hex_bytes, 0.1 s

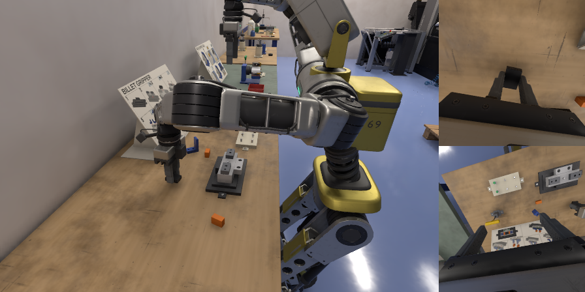R 47 169 983, 0 100 0, -20 0 -98, 110. L -145 472 669, 0 100 0, 33 0 94, 29. Base. Camera 507, 0 48 88, 100 0 0

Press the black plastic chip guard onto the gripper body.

80080080080080080000076F89376E8008039C2FFF800800800
